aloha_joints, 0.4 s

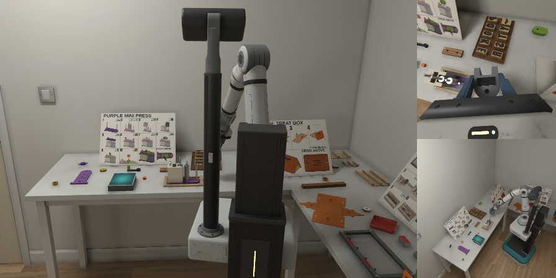R joints -25 8 133 -137 -4 -47, 496 216 182, 51 30 -81, 50 -87 0, 53. Torso joints 443. Base. Camera -1060 16 711, 94 14 -30, 15 -99 1
[-0.436, 0.134, 2.322, -2.386, -0.075, -0.827, 0.48, 0.443, 0.000, 0.000, 0.000]

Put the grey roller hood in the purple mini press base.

[-0.424, 0.097, 2.309, -2.259, -0.166, -1.044, 0.39, 0.443, 0.000, 0.000, 0.000]
